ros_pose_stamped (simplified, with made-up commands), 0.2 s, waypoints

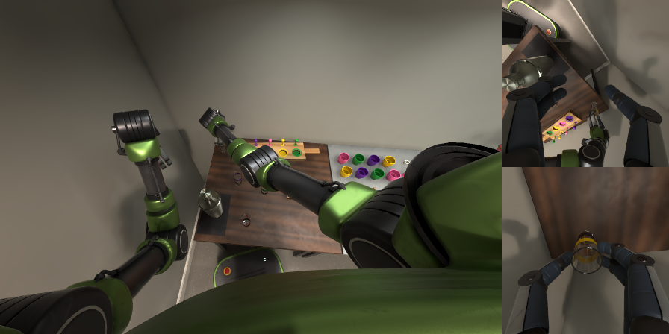R 741 -29 95, 0 0 -100, -94 35 0, 33, tips 0 -24 146, 12 26 147, -12 25 147. L 536 200 322, 0 0 -100, 90 43 0, 56, tips 0 37 146, 12 -35 146, -12 -35 146. Base. Head -15 60. Camera 100 -17 884, 48 -13 -87, -27 -96 0
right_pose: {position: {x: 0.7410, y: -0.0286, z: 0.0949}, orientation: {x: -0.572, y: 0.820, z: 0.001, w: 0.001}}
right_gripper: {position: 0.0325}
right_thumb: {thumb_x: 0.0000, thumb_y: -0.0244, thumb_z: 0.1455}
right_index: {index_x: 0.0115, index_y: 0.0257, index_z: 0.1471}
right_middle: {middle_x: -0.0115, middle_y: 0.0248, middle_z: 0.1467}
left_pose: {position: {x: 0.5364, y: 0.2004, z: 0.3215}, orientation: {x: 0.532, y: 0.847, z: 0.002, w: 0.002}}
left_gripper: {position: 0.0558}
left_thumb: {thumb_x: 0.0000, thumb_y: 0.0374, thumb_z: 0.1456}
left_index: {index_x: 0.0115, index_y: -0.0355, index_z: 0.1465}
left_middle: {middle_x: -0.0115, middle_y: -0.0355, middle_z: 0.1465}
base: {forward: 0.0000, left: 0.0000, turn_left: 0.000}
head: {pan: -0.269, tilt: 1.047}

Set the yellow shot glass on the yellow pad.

right_pose: {position: {x: 0.7381, y: -0.0370, z: 0.1137}, orientation: {x: -0.568, y: 0.823, z: -0.002, w: 0.003}}
right_gripper: {position: 0.0175}
right_thumb: {thumb_x: 0.0000, thumb_y: -0.0150, thumb_z: 0.1432}
right_index: {index_x: 0.0115, index_y: 0.0180, index_z: 0.1453}
right_middle: {middle_x: -0.0115, middle_y: 0.0180, middle_z: 0.1452}
left_pose: {position: {x: 0.5362, y: 0.2002, z: 0.3217}, orientation: {x: 0.532, y: 0.847, z: 0.002, w: 0.002}}
left_gripper: {position: 0.0559}
left_thumb: {thumb_x: 0.0000, thumb_y: 0.0374, thumb_z: 0.1449}
left_index: {index_x: 0.0115, index_y: -0.0364, index_z: 0.1464}
left_middle: {middle_x: -0.0115, middle_y: -0.0364, middle_z: 0.1464}
